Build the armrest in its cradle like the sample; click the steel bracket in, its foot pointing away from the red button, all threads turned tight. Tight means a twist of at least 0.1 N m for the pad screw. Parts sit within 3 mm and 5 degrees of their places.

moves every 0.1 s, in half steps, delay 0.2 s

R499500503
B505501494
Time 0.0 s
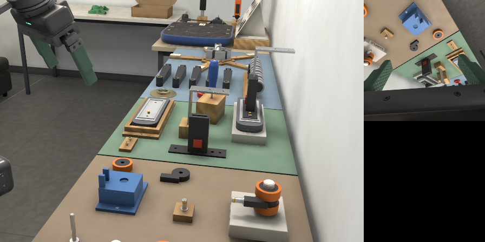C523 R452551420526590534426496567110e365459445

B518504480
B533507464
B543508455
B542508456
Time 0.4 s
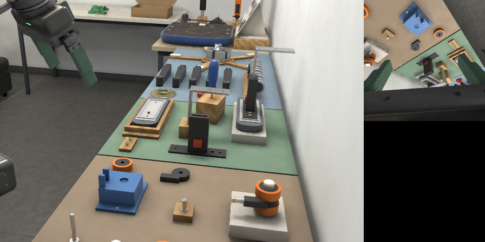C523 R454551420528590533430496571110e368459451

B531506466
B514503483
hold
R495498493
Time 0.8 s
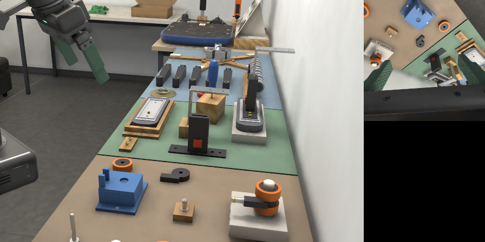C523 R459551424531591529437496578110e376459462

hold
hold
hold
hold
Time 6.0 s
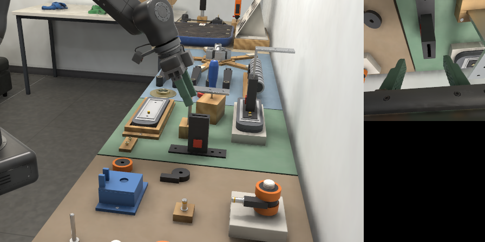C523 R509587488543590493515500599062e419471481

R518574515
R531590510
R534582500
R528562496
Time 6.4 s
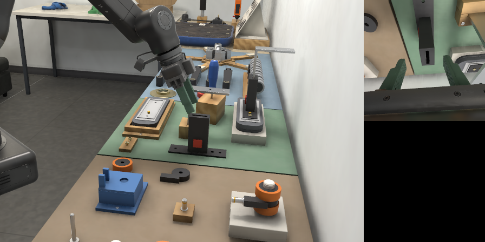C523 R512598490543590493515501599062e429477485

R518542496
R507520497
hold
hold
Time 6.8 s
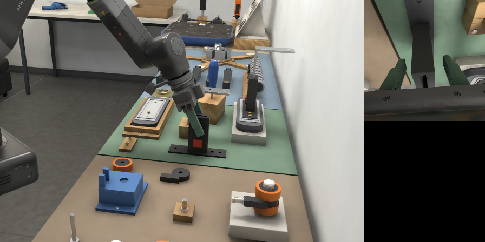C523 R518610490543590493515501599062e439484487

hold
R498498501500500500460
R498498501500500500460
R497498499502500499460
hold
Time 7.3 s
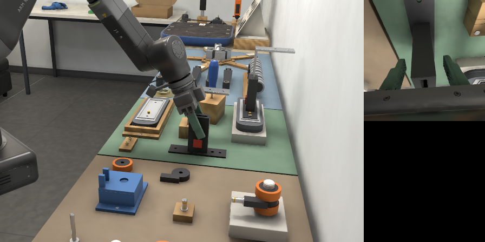C523 R518611490543590493515500599062e439484487

R497498499500500500460
R498498501500500500472
hold
hold
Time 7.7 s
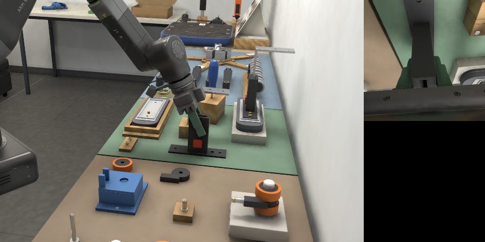C523 R518611490543590494515500599027e439484487

hold
hold
R497458499
R497426499
R496440501
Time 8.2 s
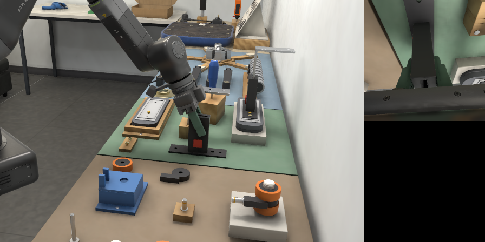C523 R518608489543590494515500599027e437483486

R496478501
hold
hold
R468490523499524498500
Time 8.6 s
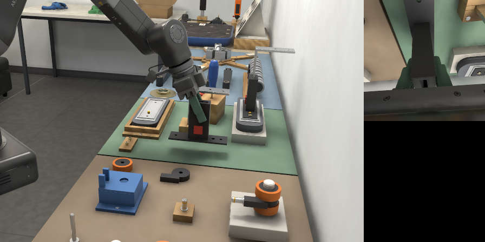C523 R518601490543590494515500599027e432479485

R439482548500548500500
R425476562500560500500
R426478564500562500500
R427480568498562501500
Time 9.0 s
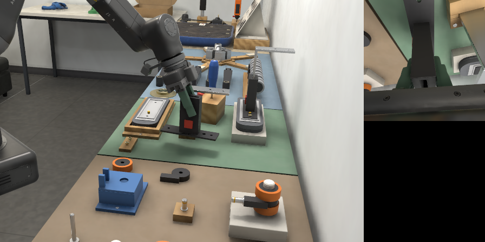C523 R508598498540590482542500591027e426477491

R430478571500562500500
R434478574500564500500
R438480579501564502500
R444480585501562502500
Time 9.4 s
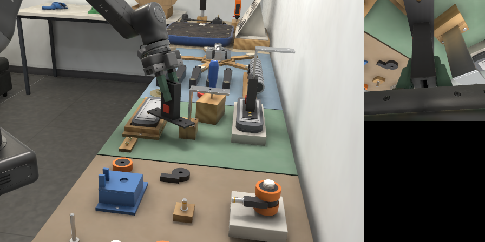C523 R494593513528590466578500562027e419477502

R449480587501562502500
R454480590500564500500
R459486590501562502500
R469510571503556501500
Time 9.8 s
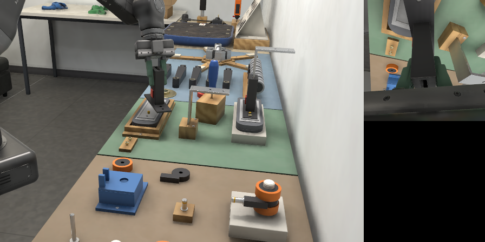C523 R483589531509590457598500521027e418482513

R479536546503546501500
R488536524501530502500
R493518511500516500500
hold
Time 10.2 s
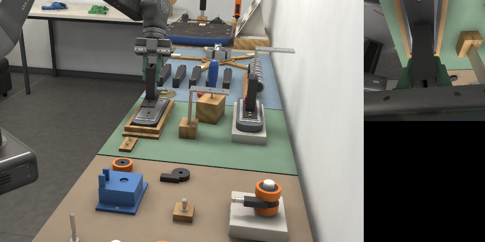C523 R478594543494590457599500487027e422490521

hold
hold
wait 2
R500500500
hold
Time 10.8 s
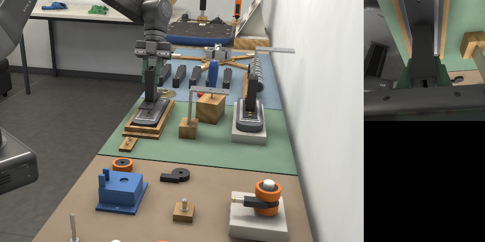C523 R478595543493590457599500485027e422490521

hold
R499496498
hold
R499498498501500502500
R504510494505500507500
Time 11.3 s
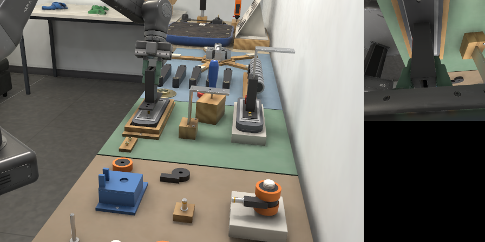C523 R478595543493590457599500485027e422490521

R507520491509498512500
R505522492
R500516496501500504500
R497510499
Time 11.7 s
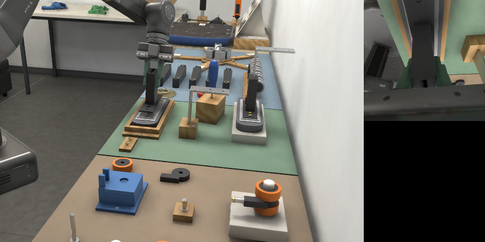C523 R479598542489591460599506486027e425492521

R499506498
R499504498497500499500
R498502501496500500500
R498500501
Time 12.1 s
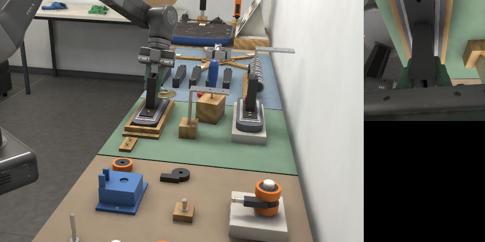C523 R479601542488591460599507486027e426493522

R500498500499500498500
R497500499500500494500
R494502500498500490500
R494502500499500492500
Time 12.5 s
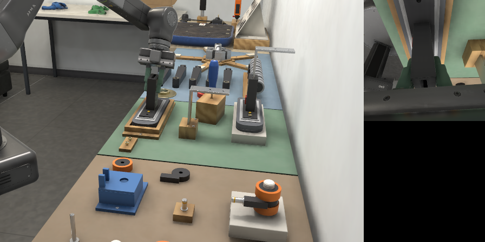C523 R479601542489590458599505485027e426494523

hold
hold
R499498498500500500500
hold
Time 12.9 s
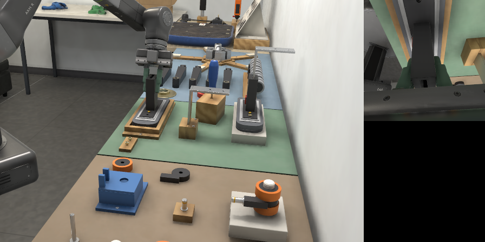C523 R479602543493590457599500485027e424493523

hold
hold
R499498498500500500522
hold
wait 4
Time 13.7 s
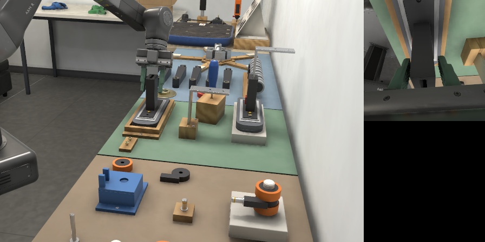C523 R479601543493590457599501485049e424493523

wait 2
R501460519
R502426529504500500500
R494440500516500498500
R486478456528500496500
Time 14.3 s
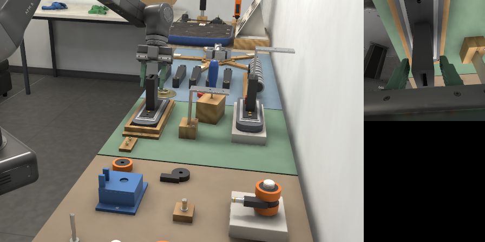C523 R479594546493591458599501486049e422491522

R480508424534500494500
R478524412537500495500
R477530408537500495500
R477530408537500495500
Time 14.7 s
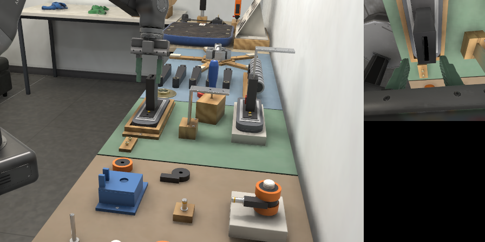C523 R476594533496598480599501486049e417478506

R477528410536500493500
R477528410536500493500
R477528410537500495500
R479532414537500495500
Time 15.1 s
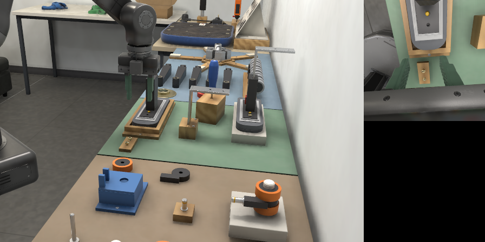C523 R471601513501600507599500486049e414471490

R483546438532500494500
R489554466526500495500
R495542487514500497500
R496520495506500500500
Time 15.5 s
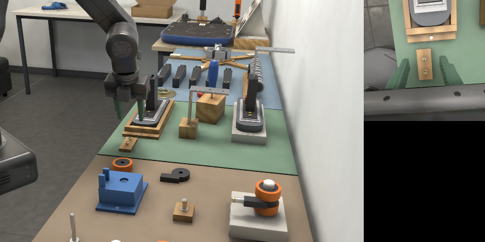C523 R467610500505595531599500485049e421472480

hold
hold
hold
hold
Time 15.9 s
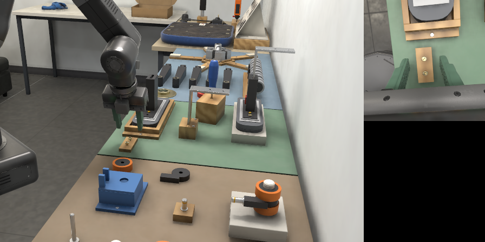C523 R467613499505594534599500485049e424473480

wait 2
R499500503
hold
R498498501
hold
R497502499500500500477
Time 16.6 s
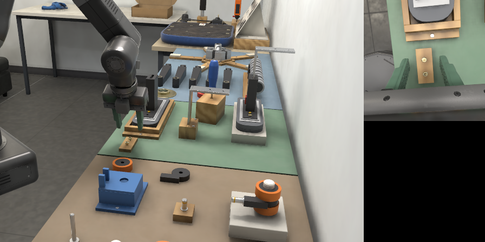C523 R467613499505594534599500485049e424473480

R498516501
R497528503
R497532503
R497530503
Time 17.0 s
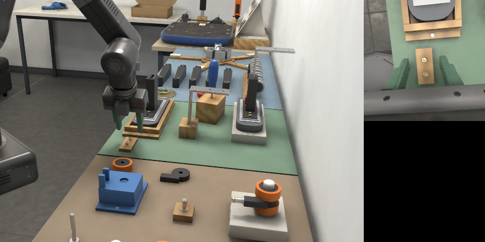C523 R467616500505594534599500485043e427475481

R498524501
R498516501
R499508498
hold
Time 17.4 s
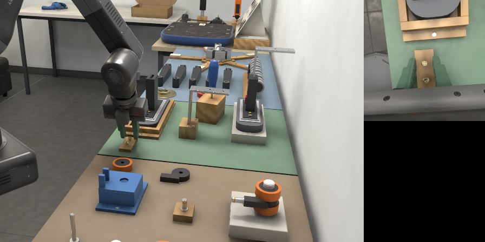C523 R467621500505594534599500485026e432478483

hold
R498498501
R498498501500500500473
hold
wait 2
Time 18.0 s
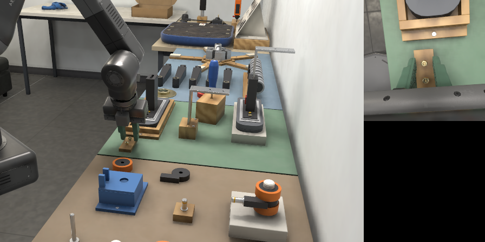C523 R467622500505594534599500485026e432478483

hold
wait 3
R498476501
R500452504
R505436524
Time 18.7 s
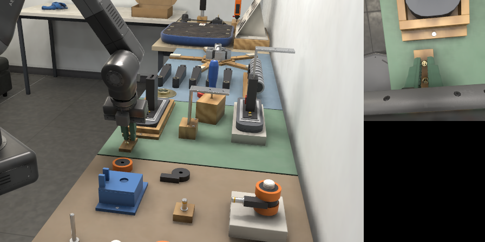C523 R467621500504594534599501485009e430477482

R512434549
R522450575
R527470590
R529480596
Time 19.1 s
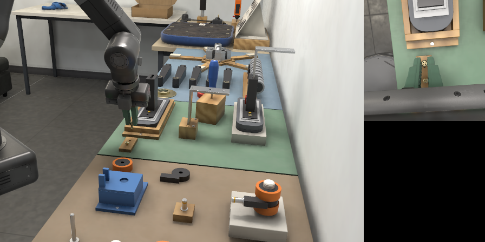C523 R469608507505594533599500485009e420472484

R525486591
R520506570
R512526545
R506526521
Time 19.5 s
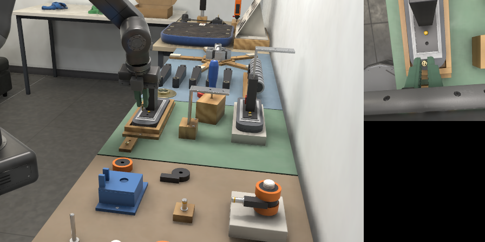C523 R475605527504594533599500486009e421475493

R503512507
hold
hold
hold
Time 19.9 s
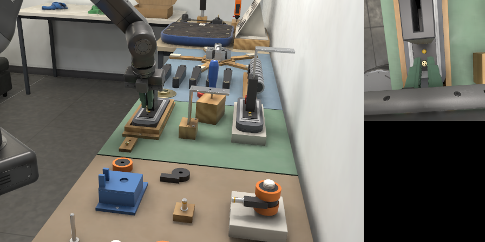C523 R477609531505594534599500485009e423477495

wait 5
R497502499
R497506499
R497508499
R499510498
R499510498
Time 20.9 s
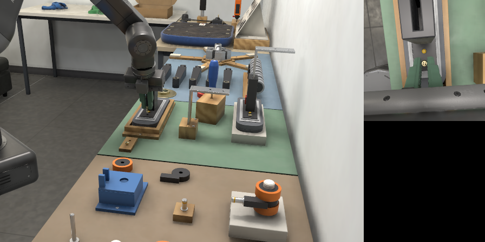C523 R477610531505594534599500485009e424478496

R499510498
R497510499
R497510499
R497506499
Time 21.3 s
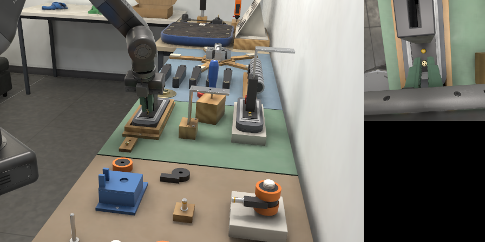C523 R477613531505594534599500485009e426479497

hold
hold
hold
R497498499500500500518
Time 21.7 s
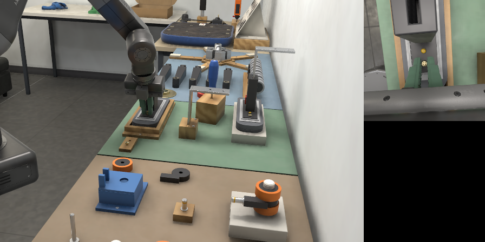C523 R477614531505594534599500485009e427479497

hold
hold
hold
hold
R500500500
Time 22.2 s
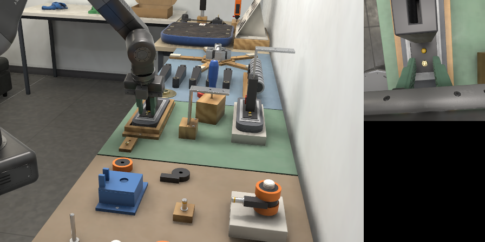C523 R477614531505594534599500485027e426479497

hold
hold
hold
R498468494499516498500
R498442490499536498500
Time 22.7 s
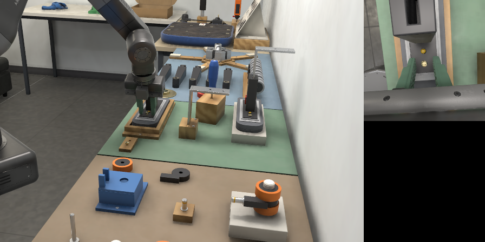C523 R477614531505594534599500485027e427480497

R496442482502552499500
R496464472500562500500
R494480462500566500500
R491490459500566500500
